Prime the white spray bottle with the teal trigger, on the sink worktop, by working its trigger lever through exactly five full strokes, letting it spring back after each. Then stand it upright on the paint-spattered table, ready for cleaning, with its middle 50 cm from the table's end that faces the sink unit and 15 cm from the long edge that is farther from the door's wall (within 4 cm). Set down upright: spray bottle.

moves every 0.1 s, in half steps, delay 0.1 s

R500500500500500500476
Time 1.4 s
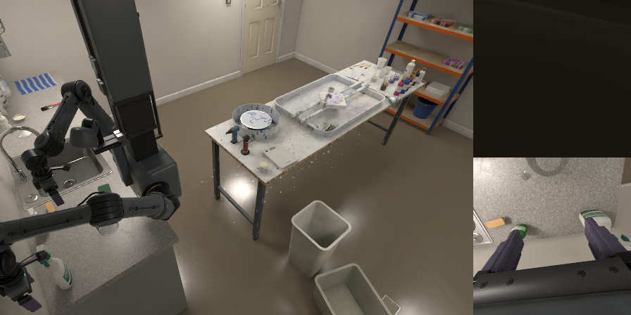C543 R313744445500600500563500422094e329663527 L339746343500600500437500578094e403683384

R500502494500506500500 L501502504500502503500
R499504484500514497500 L501506513498508507500
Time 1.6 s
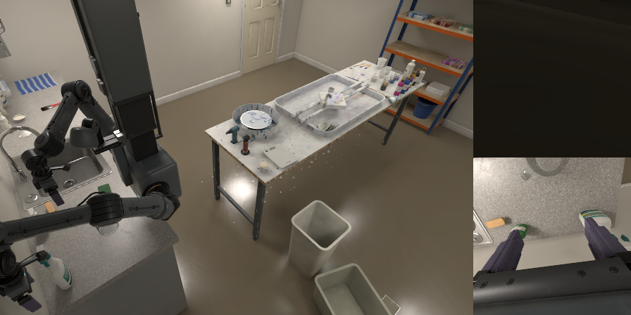C543 R313744445500600500562500422094e329663527 L339746343499600500438500578094e403683384

R500506475499524496500e469512477 L501508518498514513500
R499506467499532496500e462516470 L500508525498518518500
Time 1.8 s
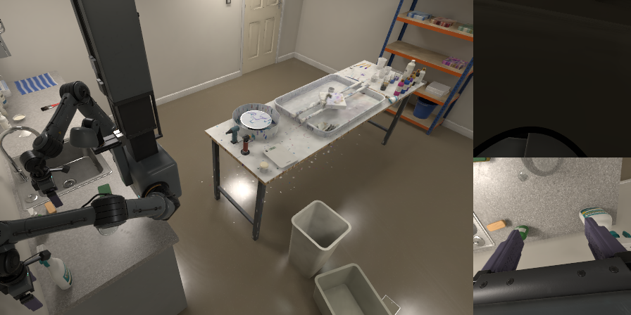C543 R313745442502600500554499416086e326664524 L340747345494600499442498581094e411683381

R499506465499534496500e471516467 L501510530497520523500
R501508463499536496500 L501510533497520523500
